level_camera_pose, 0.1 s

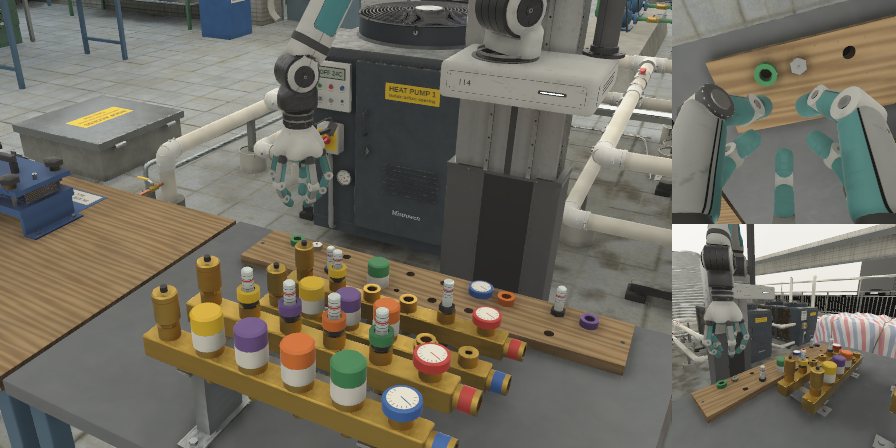R -73 564 1237, 0 100 -1, -10 -1 -100, 43, tips 0 -29 146, 28 -9 147, 17 24 147, -17 24 147, -28 -9 147. Base. Camera 712, 0 45 89, 100 0 0
R482641559500600499490499400043t500500500i500500500m500500500r500500500l500500500 B500500500

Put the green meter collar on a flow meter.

R480648565500600500484500401043t500501500
